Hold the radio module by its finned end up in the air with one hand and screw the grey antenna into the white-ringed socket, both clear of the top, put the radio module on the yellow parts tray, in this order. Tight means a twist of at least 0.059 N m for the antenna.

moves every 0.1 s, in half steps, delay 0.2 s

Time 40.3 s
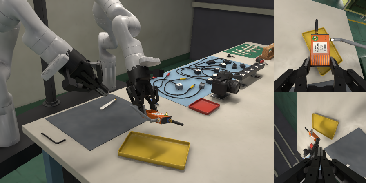C524 R479578428569571516427567514000e412488484 L514605445529578445433475430049e450509546

R469484472496504501500 L486502479516474495500e433580446
R469484472 L487506481516474497500e457580449
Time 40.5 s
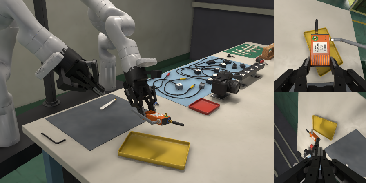C524 R476577425569571515428567515000e410487484 L513605443534580451439479423049e441517541

R471486472497502501500 L489512482514474496500e479576452
R470486474497504501500 L490522484513476498500e498572453
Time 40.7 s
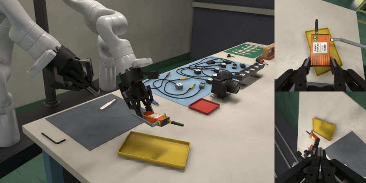C524 R473575423569571513428568514000e408487483 L512605441539582458445484418049e438521538

R471484472496504499500 L490526484513478498500
R469486472496502499500 L492526485513478498500
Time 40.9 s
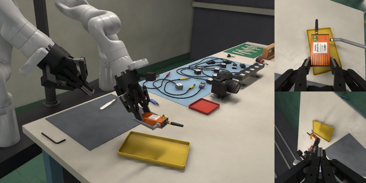C524 R470574419569572512428567514000e407486482 L510606439543583466453488413049e435529533

R461482465496504501500 L490532486513480500500
R446472450496506501500 L493548489510482501500
